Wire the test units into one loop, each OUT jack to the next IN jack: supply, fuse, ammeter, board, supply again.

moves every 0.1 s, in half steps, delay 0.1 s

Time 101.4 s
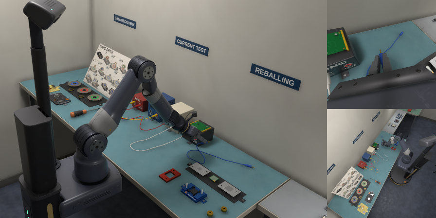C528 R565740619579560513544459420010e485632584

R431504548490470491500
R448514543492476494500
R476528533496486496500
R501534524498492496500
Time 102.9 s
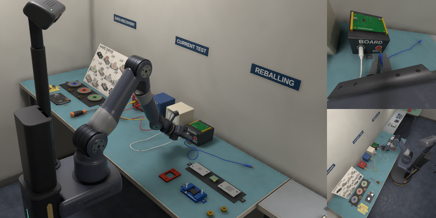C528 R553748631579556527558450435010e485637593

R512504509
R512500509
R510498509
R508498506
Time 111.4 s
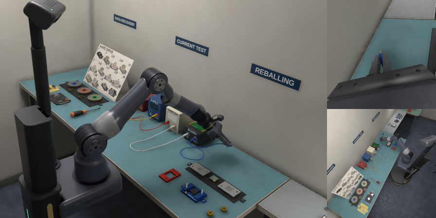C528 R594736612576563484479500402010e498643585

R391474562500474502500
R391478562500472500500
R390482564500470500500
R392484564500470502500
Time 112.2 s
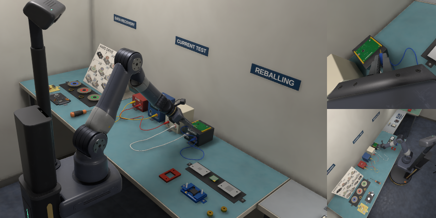C528 R547729640575564517523499403010e471626587

R396502575502470502500
R400506577500470502500
R401510583500470500500
R401512587500472500500
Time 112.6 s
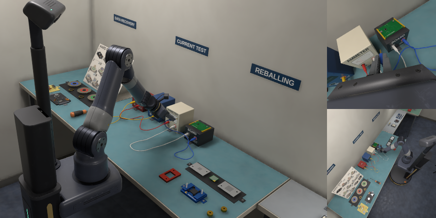C528 R524731657569564533544500410010e462625592

R405514589500474500500
R411514589502474502500
R413518589502476502500
R415520590500478500500
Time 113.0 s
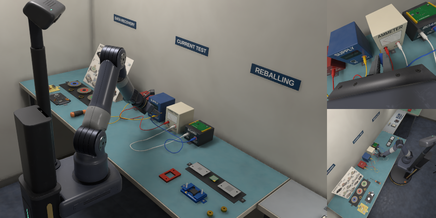C528 R504734677561564546560500420010e455629600

R424522582500484500500
R438520573502488500500
R452524566
R467528554
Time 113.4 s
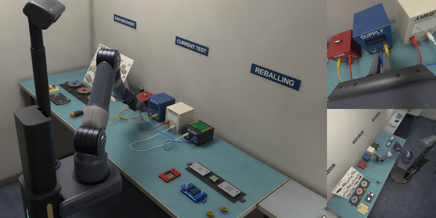C528 R490740693557564551567500426010e449637610

R490532540
R507534526
R511522513
hold
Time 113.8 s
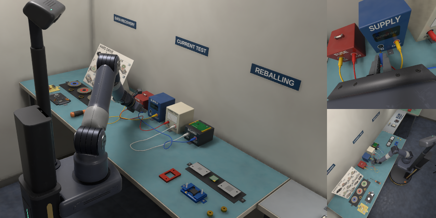C528 R489747700557564551567500426010e449644616

hold
hold
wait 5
R508506500500500502500
R514514503
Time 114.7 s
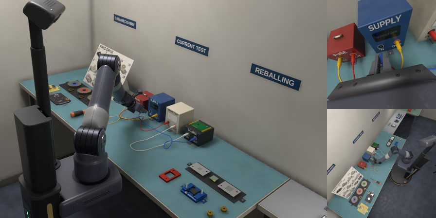C528 R490747700557564551567500426010e450644616

R514512507
R512504509
R512500509
R512498507
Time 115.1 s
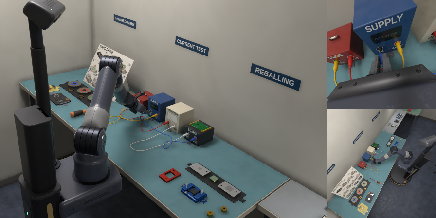C528 R493749703557565551567501426010e451647618

R512498505
R510498505
R508498502
R506498502500500498500
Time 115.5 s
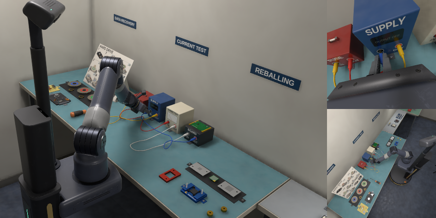C528 R494749704556565551567501426010e452647618

hold
hold
R512496507
R517496511
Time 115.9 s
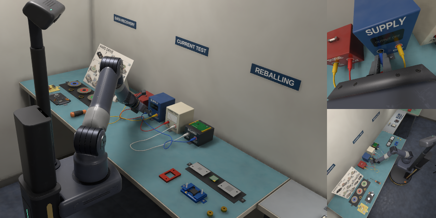C528 R494749704556565551567500426010e452648619

R519496513
R521496513
R519496513
hold
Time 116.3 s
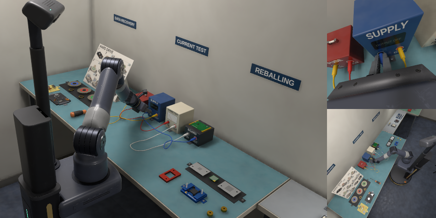C528 R496749705556566551567500426010e453648619

hold
hold
R510496505
R506496500
R502498496
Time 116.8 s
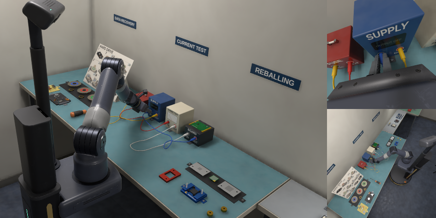C528 R496749705556565551567500426010e453648619

R498498494
hold
hold
R500498496500500500514
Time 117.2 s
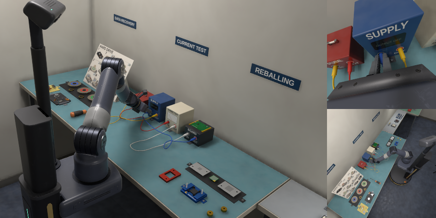C528 R496749705556564552567500426010e453648619

R500496496500500502524
R489484487
R475470477
R464456466498500498500
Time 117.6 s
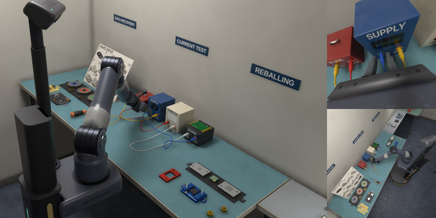C528 R493746703556565552567501426034e452645617

R458442460498500498540
R456426462498500500540
R458414464498500500540
R460410464498502500538
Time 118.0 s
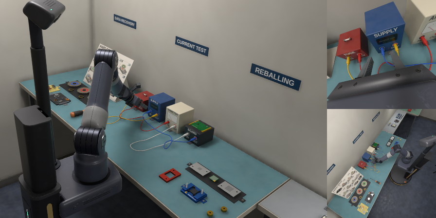C528 R484731695556565551568499426061e446632606

R462416466
R466428470500500500500
R471438472
R479446475502500502500
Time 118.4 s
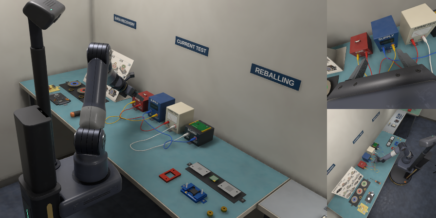C528 R477715689557565551567499426090e441623593

R485456477
R493474486502500500500
hold
hold
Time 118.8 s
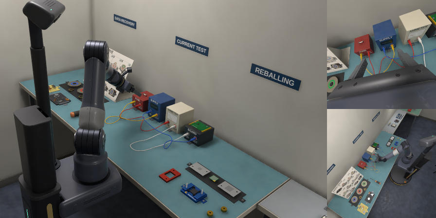C528 R474709686556565551567500426090e440620588

hold
hold
hold
hold
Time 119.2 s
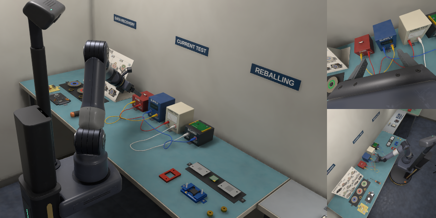C528 R475709686556565551567500426090e440620588

hold
hold
hold
hold
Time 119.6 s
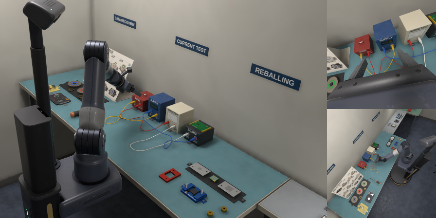C528 R475709686556565551567500426090e440620588

done
